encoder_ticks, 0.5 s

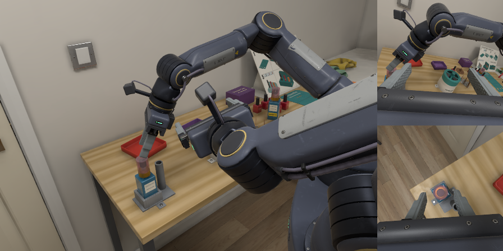R joints -10 54 44 77 118 -57 29, 563 106 190, 36 28 -89, 60 -80 0, 52. L joints 9 -15 -4 139 84 51 68, 368 123 323, 63 -76 -16, -70 -65 30, 110. Torso joints 502. Base. Camera 162 572 564, 43 -77 -47, -89 -45 -7
1938,2663,2544,2920,3394,1400,2374,52,2156,1879,2007,3634,3002,2631,2819,110,502,0,0,2048

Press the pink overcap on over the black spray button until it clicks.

1964,2583,2578,2977,3433,1369,2374,52,2156,1880,2008,3633,3003,2630,2819,110,502,0,0,2048
